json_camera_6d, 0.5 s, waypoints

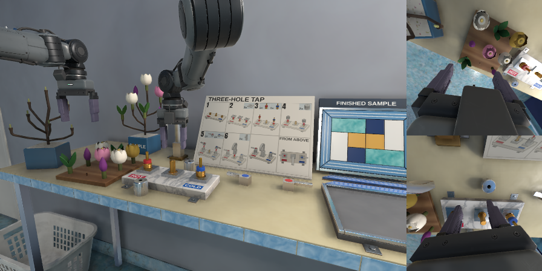R -100 31 716, 0 98 20, 99 3 -15, 56. L -411 -58 698, 0 98 20, 100 1 -9, 94. Base. Camera 275, 0 -98 -20
{"right": {"position": [-0.100, 0.031, 0.716], "rotation": [0.157, -0.199, 0.967, 0.988, 0.027, -0.155], "gripper": 0.056}, "left": {"position": [-0.411, -0.058, 0.698], "rotation": [0.088, -0.196, 0.977, 0.996, 0.015, -0.087], "gripper": 0.094}, "base": [0.000, 0.000, 0.000]}

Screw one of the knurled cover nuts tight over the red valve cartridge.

{"right": {"position": [-0.050, 0.061, 0.742], "rotation": [-0.136, -0.193, 0.972, 0.991, -0.031, 0.132], "gripper": 0.056}, "left": {"position": [-0.411, -0.058, 0.698], "rotation": [0.089, -0.196, 0.977, 0.996, 0.015, -0.087], "gripper": 0.094}, "base": [0.000, 0.000, 0.000]}
